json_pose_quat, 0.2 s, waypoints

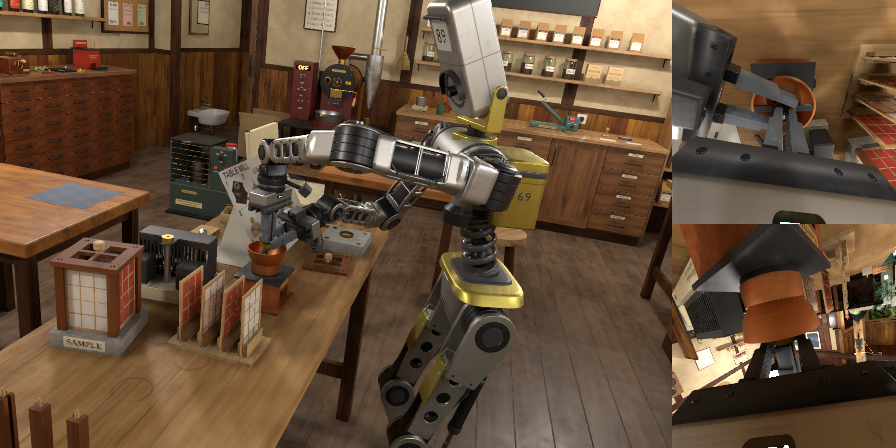R 500 35 160, 68 68 -26, -70 71 0, 33. L 505 40 174, 0 0 -100, 51 86 0, 6. Base. Camera 422 1307 663, -6 -94 -33, -99 2 11
{"right": {"position": [0.500, 0.035, 0.160], "rotation": [0.562, -0.303, 0.734, 0.231], "gripper": 0.033}, "left": {"position": [0.505, 0.040, 0.174], "rotation": [0.002, 0.262, 0.965, 0.000], "gripper": 0.006}, "base": [0.000, 0.000, 0.000]}

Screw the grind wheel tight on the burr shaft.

{"right": {"position": [0.501, 0.036, 0.161], "rotation": [0.563, -0.300, 0.736, 0.229], "gripper": 0.052}, "left": {"position": [0.504, 0.039, 0.174], "rotation": [-0.003, 0.257, 0.966, -0.001], "gripper": 0.040}}
